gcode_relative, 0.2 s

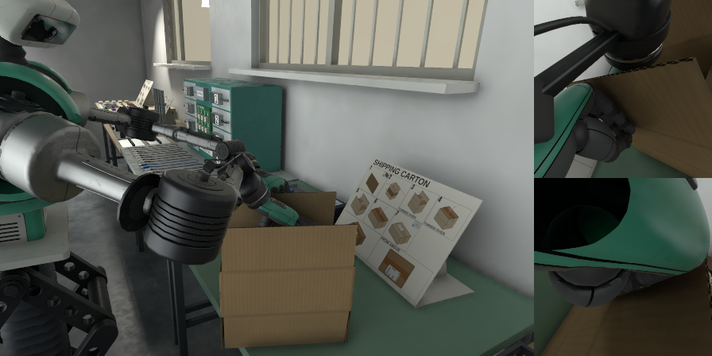R 497 -180 154, -1 -1 -100, 93 -36 -1, 96, tips 15 -37 106, 21 130 107, 4 130 108, -12 131 104, -30 124 85. L 508 -135 201, 13 -31 -94, -37 87 -34, 0, tips 13 -39 123, 21 -47 124, 4 -50 125, -12 -51 122, -28 -53 109. Base. Camera 104 -823 574, 46 83 -31, 88 -48 1

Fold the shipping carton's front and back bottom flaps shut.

T2 G91 G1 X2.1 Y5.2 Z2.1
